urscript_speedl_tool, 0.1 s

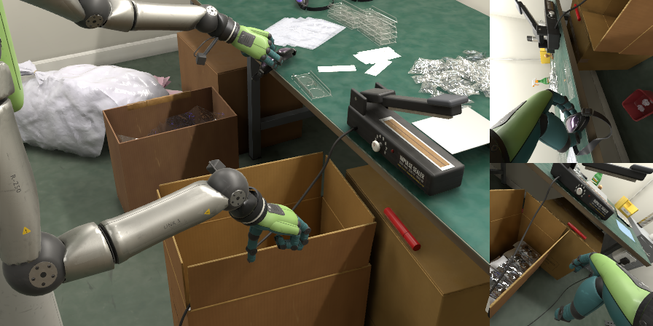R 39 849 917, -2 100 2, 91 1 41, 83, tips 15 -3 124, 24 93 126, 6 97 125, -10 40 66, -21 39 60. L 49 774 1596, 48 69 54, -77 2 64, 29, tips 15 -22 124, 23 -66 125, 7 -68 125, -10 -42 56, -22 -42 51. Camera 1555, -1 57 82, 100 2 0

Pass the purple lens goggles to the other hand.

speedl(in_tool([0.066, 0.008, -0.093, 0.20, 0.35, -0.29]), a=5) # right
rq_move(49) # right
set_thumb([0.000, 0.000, 0.000]) # right
set_index([0.000, 0.000, 0.000]) # right
set_middle([0.005, 0.019, 0.000]) # right
set_ring([0.000, 0.000, 0.000]) # right
set_little([0.000, 0.000, 0.000]) # right
speedl(in_tool([-0.057, -0.005, -0.166, 0.12, -0.06, 0.04]), a=5) # left
rq_move(219) # left
set_thumb([0.000, 0.000, 0.000]) # left
set_index([0.000, 0.000, 0.000]) # left
set_middle([0.000, 0.000, 0.000]) # left
set_ring([0.000, 0.000, 0.000]) # left
set_little([0.000, 0.000, 0.000]) # left
